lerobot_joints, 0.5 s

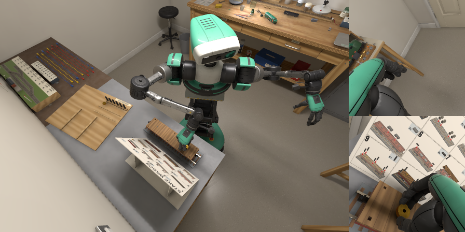R joints 120 30 -110 119 67 -93 121, 477 -80 938, 4 -1 -100, 83 -55 4, 18, tips 14 29 124, 24 63 125, 6 63 125, -10 43 56, -22 42 51. L joints 136 138 -85 131 78 -95 12, 240 539 1029, 0 0 -100, -90 -43 0, 96, tips 15 12 123, 21 -106 124, 4 -106 125, -13 -107 122, -28 -104 102. Torso joints 213. Base. Camera 844 -39 1826, -53 -13 -84, -16 99 -5
{"right_j1.pos": 120.3, "right_j2.pos": 30.1, "right_j3.pos": -110.1, "right_j4.pos": 118.5, "right_j5.pos": 67.2, "right_j6.pos": -92.9, "right_j7.pos": 121.4, "right_grip.pos": 19, "right_thumb_x.pos": 14.4, "right_thumb_y.pos": 29.3, "right_thumb_z.pos": 124.0, "right_index_x.pos": 23.9, "right_index_y.pos": 62.7, "right_index_z.pos": 125.2, "right_middle_x.pos": 6.3, "right_middle_y.pos": 62.6, "right_middle_z.pos": 125.2, "right_ring_x.pos": -9.8, "right_ring_y.pos": 42.7, "right_ring_z.pos": 55.8, "right_little_x.pos": -21.9, "right_little_y.pos": 41.9, "right_little_z.pos": 50.9, "left_j1.pos": 136.0, "left_j2.pos": 137.9, "left_j3.pos": -84.8, "left_j4.pos": 130.8, "left_j5.pos": 78.2, "left_j6.pos": -94.6, "left_j7.pos": 12.4, "left_grip.pos": 100, "left_thumb_x.pos": 15.1, "left_thumb_y.pos": 12.0, "left_thumb_z.pos": 123.1, "left_index_x.pos": 21.1, "left_index_y.pos": -105.7, "left_index_z.pos": 124.2, "left_middle_x.pos": 4.0, "left_middle_y.pos": -106.2, "left_middle_z.pos": 125.3, "left_ring_x.pos": -12.5, "left_ring_y.pos": -106.9, "left_ring_z.pos": 121.5, "left_little_x.pos": -28.1, "left_little_y.pos": -104.4, "left_little_z.pos": 102.2, "t1.pos": 213.3, "forward.pos": 0.0, "left.pos": 0.0, "turn_left.pos": 0.0}

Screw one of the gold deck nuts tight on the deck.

{"right_j1.pos": 122.2, "right_j2.pos": 10.7, "right_j3.pos": -116.6, "right_j4.pos": 90.1, "right_j5.pos": 100.8, "right_j6.pos": -107.4, "right_j7.pos": 160.0, "right_grip.pos": 4, "right_thumb_x.pos": 17.4, "right_thumb_y.pos": 39.5, "right_thumb_z.pos": 121.0, "right_index_x.pos": 22.9, "right_index_y.pos": 57.6, "right_index_z.pos": 124.0, "right_middle_x.pos": 6.1, "right_middle_y.pos": 57.7, "right_middle_z.pos": 123.2, "right_ring_x.pos": -10.1, "right_ring_y.pos": 42.6, "right_ring_z.pos": 55.8, "right_little_x.pos": -21.5, "right_little_y.pos": 41.7, "right_little_z.pos": 51.2, "left_j1.pos": 136.0, "left_j2.pos": 137.8, "left_j3.pos": -84.8, "left_j4.pos": 130.9, "left_j5.pos": 78.2, "left_j6.pos": -94.7, "left_j7.pos": 12.6, "left_grip.pos": 100, "left_thumb_x.pos": 15.1, "left_thumb_y.pos": 12.0, "left_thumb_z.pos": 123.1, "left_index_x.pos": 21.1, "left_index_y.pos": -105.7, "left_index_z.pos": 124.2, "left_middle_x.pos": 4.0, "left_middle_y.pos": -106.2, "left_middle_z.pos": 125.3, "left_ring_x.pos": -12.5, "left_ring_y.pos": -106.9, "left_ring_z.pos": 121.5, "left_little_x.pos": -28.1, "left_little_y.pos": -104.4, "left_little_z.pos": 102.2, "t1.pos": 213.3, "forward.pos": 0.0, "left.pos": 0.0, "turn_left.pos": 0.0}
